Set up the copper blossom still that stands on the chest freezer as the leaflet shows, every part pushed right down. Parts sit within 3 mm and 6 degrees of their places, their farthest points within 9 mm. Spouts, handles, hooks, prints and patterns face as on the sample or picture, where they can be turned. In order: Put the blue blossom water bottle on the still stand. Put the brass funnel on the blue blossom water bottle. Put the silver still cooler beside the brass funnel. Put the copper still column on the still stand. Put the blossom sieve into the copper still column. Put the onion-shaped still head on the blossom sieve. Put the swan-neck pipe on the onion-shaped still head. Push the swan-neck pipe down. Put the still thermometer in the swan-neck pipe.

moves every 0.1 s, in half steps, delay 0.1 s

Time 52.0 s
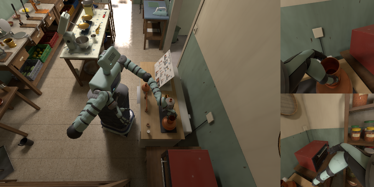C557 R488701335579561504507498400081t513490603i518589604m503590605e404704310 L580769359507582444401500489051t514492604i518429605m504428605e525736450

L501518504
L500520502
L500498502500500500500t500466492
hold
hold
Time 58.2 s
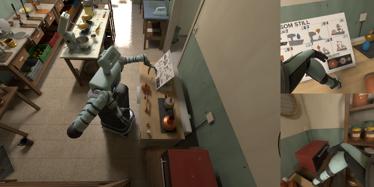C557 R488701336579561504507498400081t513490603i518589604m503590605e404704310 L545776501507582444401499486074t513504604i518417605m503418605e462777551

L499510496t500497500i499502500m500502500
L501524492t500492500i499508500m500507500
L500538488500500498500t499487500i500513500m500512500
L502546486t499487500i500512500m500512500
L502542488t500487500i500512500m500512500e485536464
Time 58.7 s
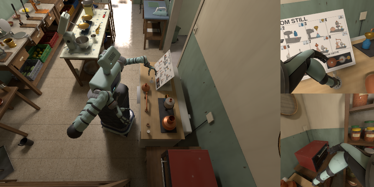C557 R488701336579561504507498400081t513490603i518589604m503590605e404704310 L546781499507582444401499486061t513497604i517424605m503424605e460781548

L501534490498500498500t500488500i500512500m500512500e485528468
L499522492t500497500i500502500m500501500
L497510496t500494499i500504499m500502499
L498504500t500499500i500503500m500504500
Lt500497500m500505500
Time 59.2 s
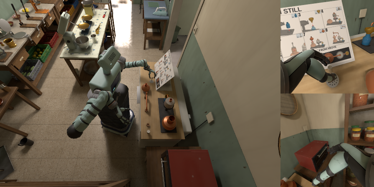C557 R488701336579561504507498400081t513490603i518589604m503590605e404704310 L546790496508582443401500486036t513484604i518436605m503435605e457787541

hold
L500496500t500496500i500502500m500500499
Lt500499500i500503500m500502500
Lt500496500i500505500m500504500
L498496502t500496500i500505500
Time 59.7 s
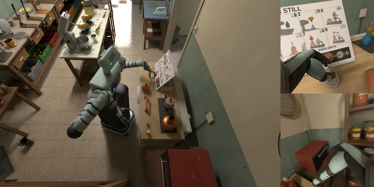C557 R488701336579561504507498400081t513490603i518589604m503590605e404705310 L546790496508582443401500486027t513480604i518441605m503440605e457787541

Li500505500m500504500
Lt500496500i500505500m500505500
Lt500496500i500505500
Li500505500m500505500
Lt500496500i500505500m500505500
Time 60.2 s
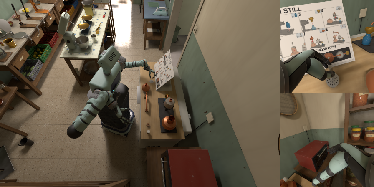C557 R488701336579561504507498400081t513490603i518589604m503590605e404705310 L546790496508582443401500486015t513475604i518449605m503446605e457787541

Lt500496500m500505500
Lt500501500i500500499m500505500
Li500500499m500505500
Lm500505500
Lt500494499i500504500m500500499
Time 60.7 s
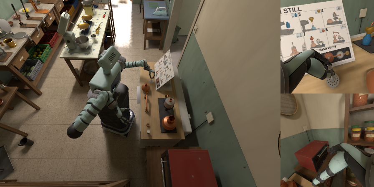C557 R488701336579561504507498400081t513490603i518589604m503590605e404705310 L546790496508582443401500486011t513475605i518450605m503453605e457787541

Lt500488497i500507498m500500499
Lt500491498i500505499m500498499
Lt500492498m500500499
L498496500i499506498m500502499
L498490500t501492498i499507498
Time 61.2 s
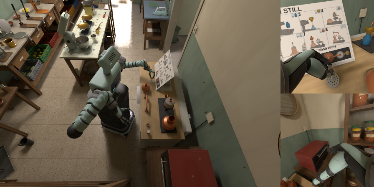C557 R488701336579561504507498400081t513490603i518589604m503590605e404705310 L546790496508582443401500486009t512473604i518451606m503452605e457787541

L498478500
L500450498
L501424494i499507497
L502408488500502500500t502490497i499508497e560454542
L505400477500504500500t503489497m500502499e574442540
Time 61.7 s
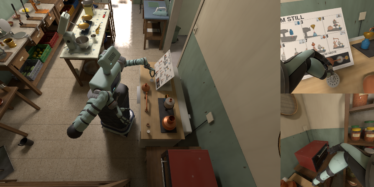C557 R488701336579561504507498400081t513490603i518589604m503590605e404705310 L547780496508582443401500486008t512473604i518452606m503453605e462781547

L507402465500504500500i500508497e584430539
L510406456500504500500i500509497e587424531
L511414448500504500500e589420518
L514418440
L515424429498504498500
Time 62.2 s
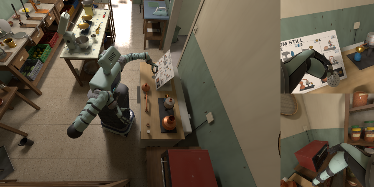C557 R489701336579561504507498400081t513490603i518589604m503590605e404704310 L549755485506582443401500490008t513472604i518452606m503453605e485762556

L516430423498506498500
L517438419e588424464
L519442417498504500500e588440448
L520448410498506500500e586454434
L520454406e582468422
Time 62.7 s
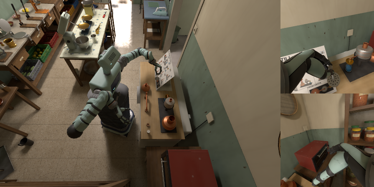C557 R489701336579561504507498400081t513490603i518589604m503590605e404704310 L555737464504582443400500493007t513472604i519452606m503453605e510738550

L519460405498506498500e575480411
L521466402e568486404
L521470400498506498500e559490401
L519476401e549492398
L521480400500506498500e540494396
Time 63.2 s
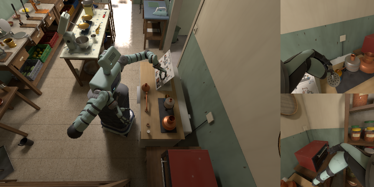C557 R489701336579561504507498400081t513490603i518589604m503590605e404705310 L562727438502582443400500497007t513472604i519452606m503453605e530731526

L520484398
L520488398498504500500
L520492398498506500500
L518498399i498510496
L518502399500504498500
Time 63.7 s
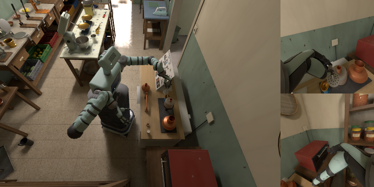C557 R489701335579561504507498400081t513490603i518589604m503590605e404705310 L569724411499582443400499500007t513472604i519452606m503453605e538728499

L520506398498504498500
L520512398498504498500
L519518401499504496500
L519524401500504498500
L517534405498504498500
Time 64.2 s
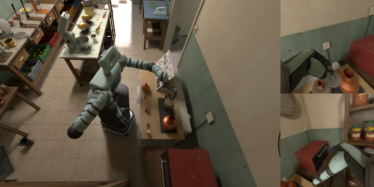C557 R488701335579561504507498400081t513490603i518589604m503590605e404705310 L576726384498582443400499503008t513473604i517452606m503453605e537726474

L516546411
L514556423
L508564440
L503556463
L500540484
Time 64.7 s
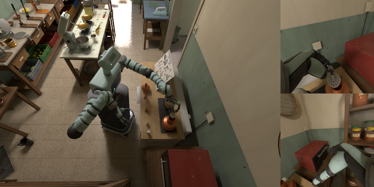C557 R488701335579561504507498400081t513490603i518589604m503590605e404704310 L581739361497582443400499505008t513473605i517452606m503453604e528725453

L497522496m501501500
hold
hold
hold
hold
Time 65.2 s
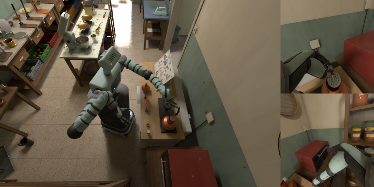C557 R488701335579561504507498400081t513490603i518589604m503590605e404704310 L582745359497582442400500505008t513473605i517452606m504453605e527727451

hold
L497496505
L495496507
hold
hold
hold
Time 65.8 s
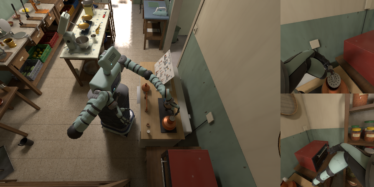C557 R488701335579561504507498400081t513490603i518589604m503590605e404705310 L581745359497582442400500505008t513473605i517452606m504453605e527728452

L499498504
L499500508
L498500512
L498502512
L499504510
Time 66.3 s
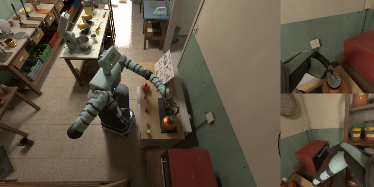C557 R488701335579561504507498400081t513490603i518589604m503590605e404705310 L581746360497582443400500505008t513473605i517452606m504453605e528729453

L499506506
L496506503
L496504501504500499500
L496504499506500497500
L496504499508500497500
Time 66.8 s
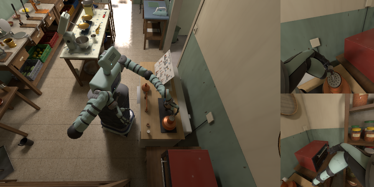C557 R488701335579561504507498400081t513490603i518589604m503590605e404705310 L581748361497583444400500505008t513473605i517452606m504453605e528730453

L496504499508500497500
L496504499506500497500
L498506500504500499500
L498506502
L499506504
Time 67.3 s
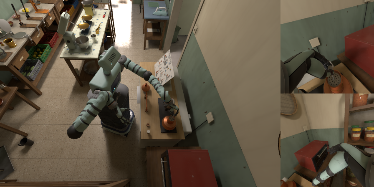C557 R488701335579561504507498400081t513490603i518589604m503590605e404704310 L581751359499586449400502505008t513473605i517452606m504453605e526729450

L497506505
L497506505
L499506504i500510496m499500500
L499508504
L499508504
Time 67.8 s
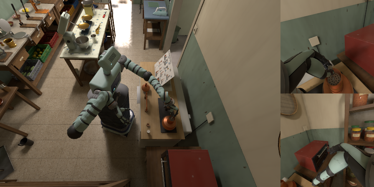C557 R488701335579561504507498400081t513490603i518589604m503590605e404704310 L581754360499586449400502505008t513473605i517452606m503453605e526730450

L497506505
L497506505
L499506504
L498506502
L496506503
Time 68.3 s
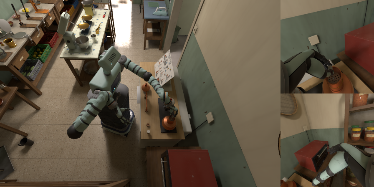C557 R488701335579561504507498400081t513490603i518589604m503590605e404705310 L581756360499586449400502505008t513473605i518452606m503453605e526732451

L497508505
L499508504
L499506504
L499504504
L499504504
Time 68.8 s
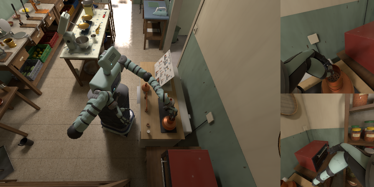C557 R488701335579561504507498400081t513490603i518589604m503590605e404705310 L581759360499586449400502505008t513473605i518452606m503453605e526734451

L496504503
hold
hold
hold
Lt501495499i500506498
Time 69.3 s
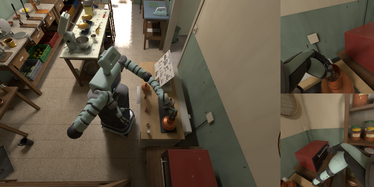C557 R488701335579561504507498400081t513490603i518589604m503590605e404705310 L581760360499586449400502505007t513472604i518451606m503453605e526734451

L498498502t499500500i500501500
Lt500501500i500499500m500499500
L499496504t500502500i500498500m500498500
Lt500502500i500498500m500497500
L499492504t500503500i500497500m500496500
L497484506t500508499i500491499m500490500
L497474510t500512499i500487499m500486500
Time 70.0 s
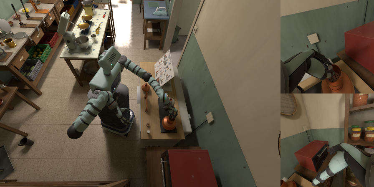C557 R488701335579561504507498400081t513490603i518589604m503590605e404705310 L581759360499586449400502505015t513476605i518448606m503449605e526734451

L498456516t500516500i500483500m500486501
L495440523t500512500m500486500
L474436534498504500500e523486537
L454440547498508500500m501495500
L437454559500510500500
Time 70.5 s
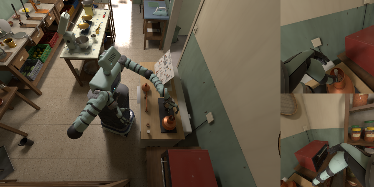C557 R488701335579561504507498400081t513490603i518589604m503590605e404704310 L577746365498585448400502507049t513491604i518430606m503430605e530731456

L429470568500512502500
L427480573498514502500
L428486576498514502500
L432490580500514502500
L435494584500514502500
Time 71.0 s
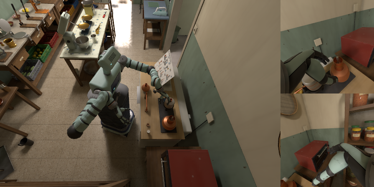C557 R488701335579561504507498400081t513490603i518589604m503590605e404705310 L558740384493585447402503518050t513492604i518430606m504430606e536737476

L439498587501514504500
L443500588501516504500
L450502592498516502500
L452506593500516502500
L456510595501516504500
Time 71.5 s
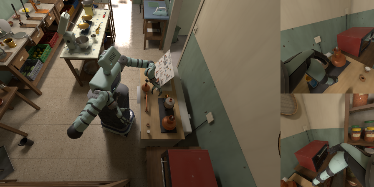C557 R488701335579561504507498400081t513490603i518589604m503590605e404705310 L542740408485584448405502531050t513492604i518430606m504430606e536741499

L461512596501516504500
L467514597499516504500
L473518599498516502500e446530604
L477522600500516502500e433534600
L481526599501516504500e420534598
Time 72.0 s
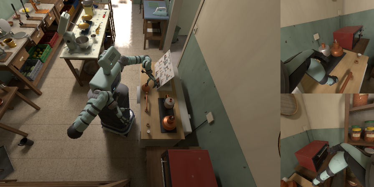C557 R488701336579561504507498400081t513490603i518589604m503590605e404705310 L533745434477583449410502544050t513492604i518430606m504430606e526747528

L487532597500514502500e411536589
L491538594500514502500e405544574
L496546591500514502500e401550558
L499556585500512502500e404554539
L502566570500510502500e414558520
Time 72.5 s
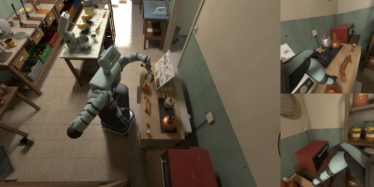C557 R488701336579561504507498400081t513490603i518589604m503590605e404705310 L530755460469582453417501556050t513492604i518430606m504430606e501758549

L503572552500510502500
L502560530
L500538512500504500500
L498518502
hold
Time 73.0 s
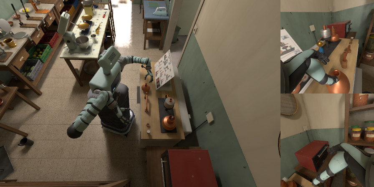C557 R488701336579561504507498400081t513490603i518589604m503590605e404705310 L530771469465582454421500561050t513492604i518430606m504430606e484771551

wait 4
L498496500
hold
hold
L495508497t500496501i499502500m500503500
L493522493t500495500i499501499m500501499
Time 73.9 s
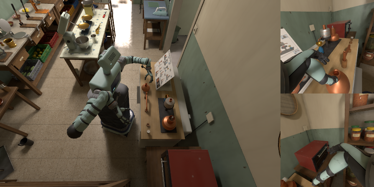C557 R489701336579561504507498400081t513490603i518589604m503590605e404704310 L530771469465582455421500561050t513492604i518430606m504430606e483771551

L491534491t501488499i499506499m500504499e482530484
L488542489t500499500i500501500m500501500e475536479
L488538489t500492499i500506500m500504500e475530481
L489530491t499504500i501500500m500501500e480522487
L491520495e487514492
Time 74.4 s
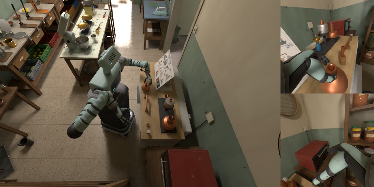C557 R489701336579561504507498400081t513490603i518589604m503590605e404704310 L528782466465582454421500561037t513484604i517435605m504434605e478778546

L496510499i500498500e493508495
L498502500500498500500e497502496
Le500500498
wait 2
Lt500495500i500505500m500504500
hold
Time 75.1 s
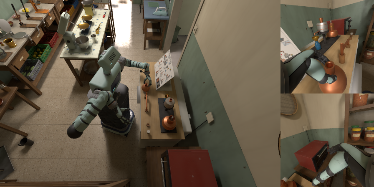C557 R488701336579561504507498400081t513490603i518589604m503590605e404705310 L528784465465582454420500561042t512488604i518434605m504434605e476780545

Lt500495500i500505500m500504500
Lt500496500i500505500m500504500
Lt500496500i500505500m500504500
Li500505500m500504500
Lt500497500i500505500m500504500
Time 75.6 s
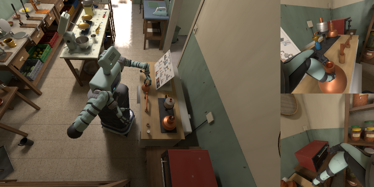C557 R488701336579561504507498400081t513490603i518589604m503590605e404705310 L528784465465582454420500561028t512481604i517442605m504440605e476780545

Lt500497500i500505500m500504500
Lt500501500i500499500m500504500
Lm500504500
Lt500499500i500503499m500499500
Lt501490498i500509498m500501499
Lt501485497i500511498m500502499
Lt501488498i500508498
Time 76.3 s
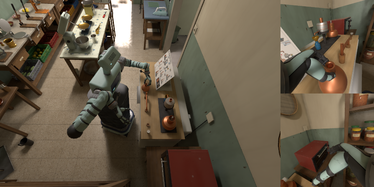C557 R488701336579561504507498400081t513490603i518589604m503590605e404705310 L528784465465582454420500561023t512480604i518445605m504444605e476780545

L498494500t501488498i499508498
L498486500t502487497i499510497m500503499
L498464498t502484496i499512497m500504499
L499432496500496500500t503483495i500513496m500505498
L505408489500492500500t503482494e561448518
L509398481500490500500t503480494i499515495m500505498e576440510
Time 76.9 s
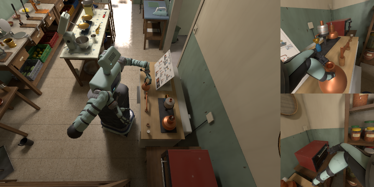C557 R489701336579561504507498400081t513490603i518589604m503590605e404705310 L528777465466582454420500560022t512479604i518445606m504445605e481776548

L514398468500490500500t503478493i499516494m500506498e589430502
L518404455500490500500e596424491
L523410444498488500500e593424475
L528418438498488500500m500505498e591428459
L531426431498488498500e587434446
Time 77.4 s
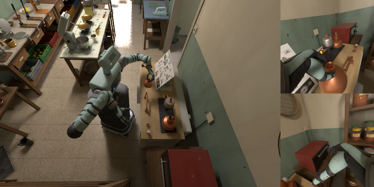C557 R489701336579561504507498400081t513490603i518589604m503590605e404704310 L533751454470582451414499551021t512479604i518446605m504446605e506756547

L536434424498486498500e581442430
L537440418498486500500e576450419
L537448414500486500500e566458410
L538456412500486498500
L540460410498486498500
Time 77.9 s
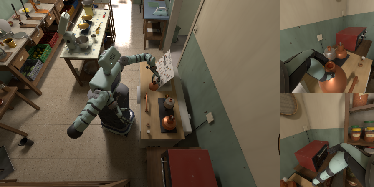C557 R489701336579561504507498400081t513490603i518589604m503590605e404704310 L544734433476582448408499540021t512479604i518446605m503446605e528739527

L542466407498486498500
L542472407500486498500
L542476407500486498500t505478492e520484396
L542482407498486498500e512488397
L542486406498486498500e505486400
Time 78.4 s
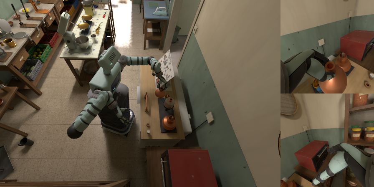C557 R489701335579561504507498400081t513490603i518589604m503590605e404704310 L556726408484582446404499527021t512479604i519446605m503446605e538731501

L544490405500486498500
L544494405500486498500
L542500406498488498500
L542506406498488498500
L542514406500488498500
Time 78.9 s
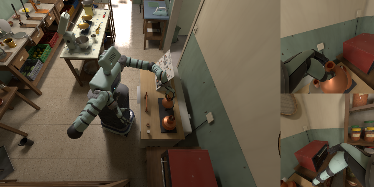C557 R488701335579561504507498400081t513490603i518589604m503590605e404705310 L570724381490582444401499515021t513479604i519445605m503446604e536724474

L539526414500490498500
L534542425500490498500
L522544451
L507532481499496496500
L500518500
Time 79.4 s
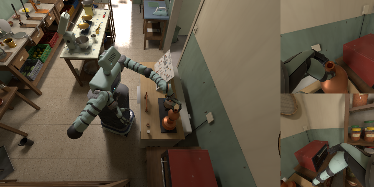C557 R488701335579561504507498400081t513490603i518589604m503590605e404704310 L580731360495582443400499507021t513478604i519445606m503446604e526719450

hold
L497500505
hold
hold
hold
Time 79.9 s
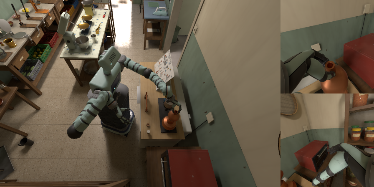C557 R488701335579561504507498400081t513490603i518589604m503590605e404704310 L581734359497582443400500505021t513478604i519445606m503446604e526720450

hold
L497496508
hold
hold
Lt502479493i498517493
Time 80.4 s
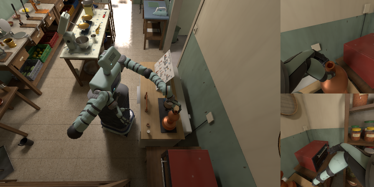C557 R488701335579561504507498400081t513490603i518589604m503590605e404704310 L581734359497582443400500505021t513478604i519445606m503446604e527721450

L496494503
hold
L497498506
L499504506
L499506506
